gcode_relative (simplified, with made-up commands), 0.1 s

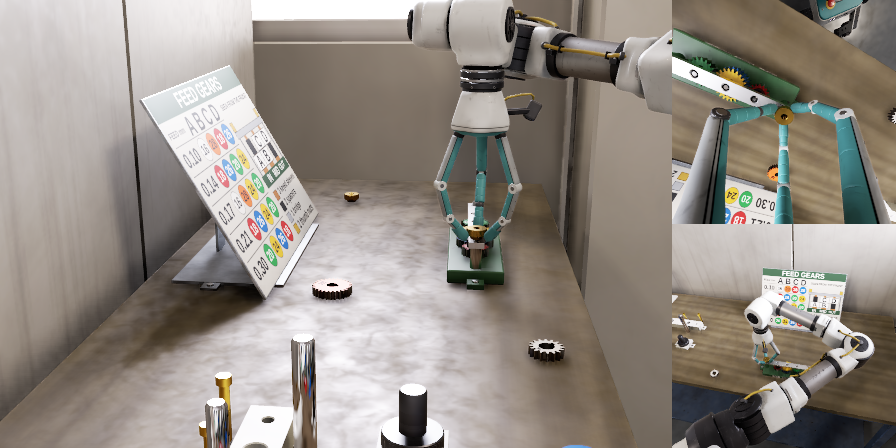R 340 -393 969, 0 0 -100, 77 64 0, 24, tips 0 -18 199, 16 9 199, -17 9 200. Base. Camera 1200 429 1324, -57 -77 -28, -80 60 -1

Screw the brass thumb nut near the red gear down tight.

G91 G1 X0.0 Y0.0 Z-1.0 A0.0 B0.0 C0.5 S22.9
M100 (thumb) 0.0 -3.1 1.0
M100 (index) 3.0 1.0 1.0
M100 (middle) -3.1 2.0 1.0
